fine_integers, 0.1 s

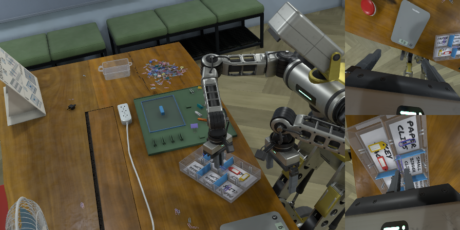R 438 -68 74, 0 -1 -100, 95 32 0, 12. L 397 282 281, 0 0 -100, 0 -100 0, 110. Base. Camera 979 1120 1238, -25 -78 -57, -92 37 -10
43796,-6783,7436,18224,25518,-46,1156,39733,28166,28063,-31409,0,-12,11000,0,0,0

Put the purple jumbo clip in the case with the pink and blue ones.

44465,-2727,6836,17775,25831,-44,0,39757,28149,28036,-31419,2,-5,11000,-13,3,0
